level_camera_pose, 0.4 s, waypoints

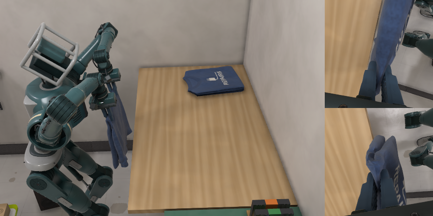R -272 992 1262, 18 98 0, -98 18 -1, 7. L -274 989 1464, 18 98 0, -98 18 -2, 9. Base. Camera 2079, -2 60 80, 100 3 0
R432748566518598500402518499007 L432747616518598500402518498009 B500500500

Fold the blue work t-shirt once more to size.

R431755566517599500401517499006 L432755616517599501402517498009
